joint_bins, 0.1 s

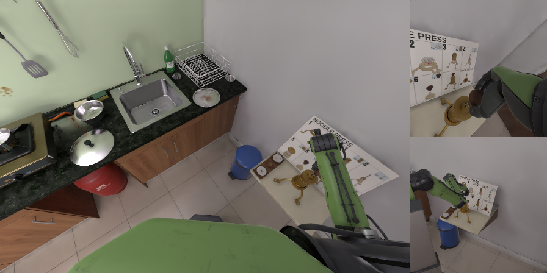R joints 4 37 95 -108 100, 387 -486 275, 0 -1 -100, -28 -96 1, 39, tips 15 19 124, 24 73 125, 6 74 125, -10 40 61. Torso joints 938. Base. Camera 119 4 919, 53 4 -84, 7 -100 0

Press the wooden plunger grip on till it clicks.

128 129 131 126 128 65 128 128 128 128 128 128 128 128 128 128 128 128 128 128 128 128
